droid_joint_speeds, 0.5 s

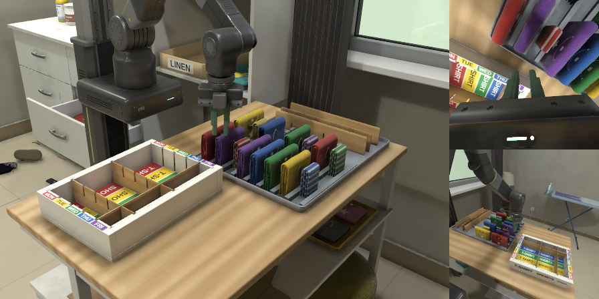R joints 8 47 80 0 53 45, 586 -137 138, 0 -1 -100, 79 61 0, 18. Torso joints 471. Base. Camera 1324 -944 638, -59 66 -45, 74 67 1

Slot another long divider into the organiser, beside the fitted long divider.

[-0.45, -0.06, 0.13, 0.00, -0.08, -0.26, 0.84, 0.000, 0.000, 0.000, 0.000]
